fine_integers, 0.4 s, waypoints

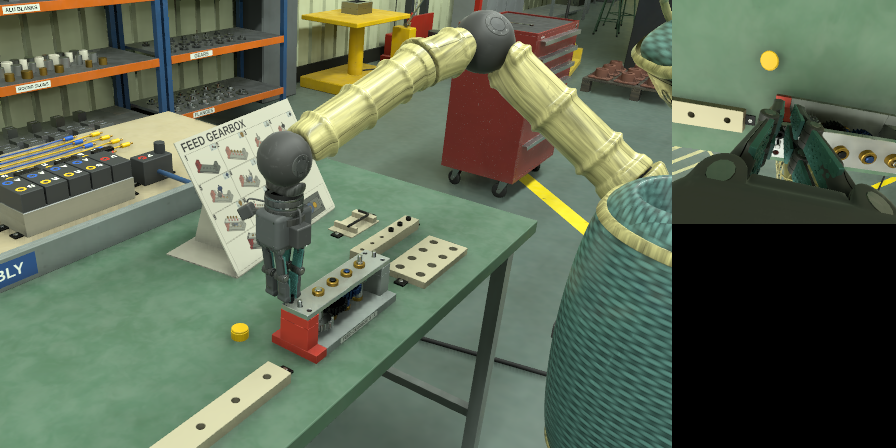R 592 282 935, -1 0 -100, -10 -99 0, 11. Base. Camera -40 1022 1527, 52 -73 -44, -80 -60 4
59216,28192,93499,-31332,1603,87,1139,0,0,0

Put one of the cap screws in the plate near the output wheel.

58492,26852,93374,-28481,13314,44,1,0,0,4
